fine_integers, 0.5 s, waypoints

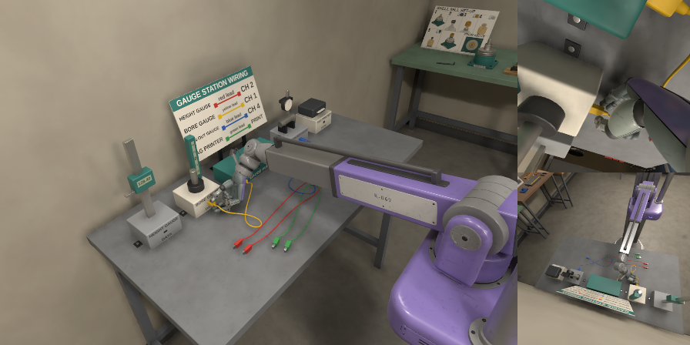R 813 81 902, 28 95 -13, -15 -9 -98, 23, tips 16 43 121, 21 80 124, 4 82 125, -8 25 74, -19 28 73. Base. Camera 19 686 1720, 56 -59 -58, -76 -65 -6
81280,8075,90197,-16691,3446,-1221,2259,1635,4350,12118,2142,8007,12372,422,8211,12484,-802,2549,7445,-1878,2832,7328,0,0,0

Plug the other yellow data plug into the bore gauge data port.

80179,5281,91854,-16838,3494,-1675,1997,1604,4381,12124,2146,7999,12373,467,7817,12179,-796,2594,7671,-1621,2879,7226,5,-7,1
